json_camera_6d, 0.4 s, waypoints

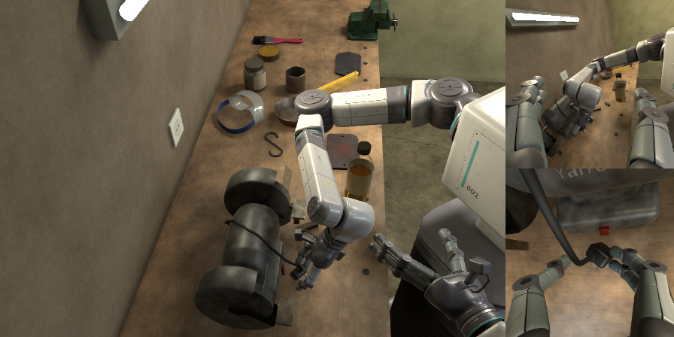R 124 264 1063, -39 67 63, 18 -61 77, 56, tips 0 -37 146, 12 36 147, -12 37 147. L 280 126 737, -32 -61 72, 93 -5 37, 126, tips 0 75 145, 12 -74 147, -12 -74 147. Camera 1016, -6 -69 -72
{"right": {"position": [0.124, 0.264, 1.063], "rotation": [-0.901, -0.418, -0.118, 0.184, -0.614, 0.768], "gripper": 0.056, "thumb": [0.000, -0.037, 0.146], "index": [0.012, 0.036, 0.147], "middle": [-0.012, 0.037, 0.147]}, "left": {"position": [0.280, 0.126, 0.737], "rotation": [0.188, -0.787, -0.587, 0.928, -0.053, 0.368], "gripper": 0.126, "thumb": [0.000, 0.075, 0.145], "index": [0.012, -0.074, 0.147], "middle": [-0.012, -0.074, 0.147]}}

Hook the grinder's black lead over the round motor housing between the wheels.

{"right": {"position": [0.155, 0.253, 1.049], "rotation": [-0.901, -0.418, -0.118, 0.184, -0.614, 0.768], "gripper": 0.056, "thumb": [0.000, -0.037, 0.146], "index": [0.012, 0.035, 0.147], "middle": [-0.012, 0.036, 0.147]}, "left": {"position": [0.280, 0.126, 0.737], "rotation": [0.189, -0.788, -0.586, 0.928, -0.052, 0.369], "gripper": 0.126, "thumb": [0.000, 0.075, 0.145], "index": [0.012, -0.074, 0.147], "middle": [-0.012, -0.074, 0.147]}}
